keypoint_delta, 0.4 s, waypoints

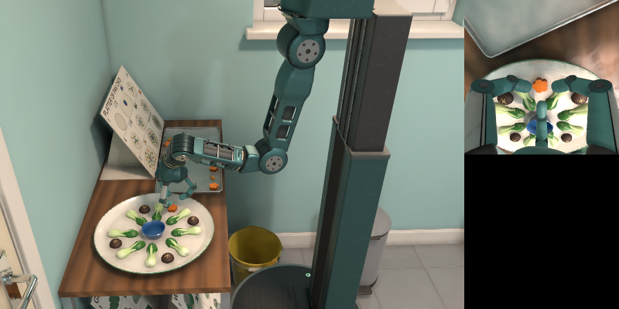R -179 895 1135, -1 100 0, 65 0 -76, 36, tips 0 -27 136, 23 13 137, -23 13 137. Base. Camera 935, 0 54 84, 100 -1 0

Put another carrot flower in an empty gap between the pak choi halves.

R539480570517500509487500491t500500500i499500500m501500500 B500500501
